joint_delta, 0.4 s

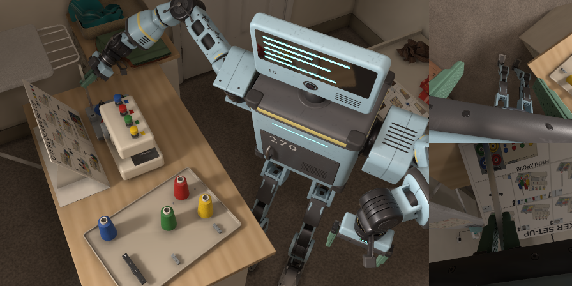R joints 78 127 -108 82 22 20 -98, 138 -857 216, 68 -44 -59, 55 83 1, 9. L joints -6 136 42 115 -49 79 -128, 388 254 406, 1 -1 -100, 7 -100 1, 110. Torso joints 469. Base. Camera 961 176 1430, -54 -30 -79, -50 87 1

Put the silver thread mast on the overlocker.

R502501505516500482499491 B500500500
